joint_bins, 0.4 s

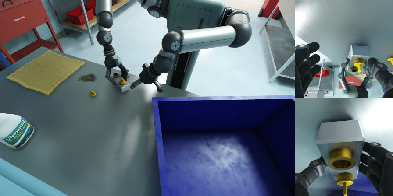R joints -38 134 19 111 -26 23 -1, 555 -279 37, 21 35 -91, -87 49 -1, 48, tips 0 -35 144, 23 31 146, 0 31 146, -23 31 146. L joints 103 2 -99 59 -66 41 -52, 576 -132 95, -23 -49 -84, 88 -48 4, 85, tips 0 52 145, 23 -50 147, 0 -50 147, -23 -50 147. Torso joints 676. Camera 1079 83 634, -60 -21 -77, -37 93 4

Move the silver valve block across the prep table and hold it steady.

126 128 128 128 129 126 128 68 128 128 128 128 128 128 128 128 128 128 128 128 128 128 128 128 128 128 128 172 128 128 128 128 128 128 128 128 128 128 128 128 128
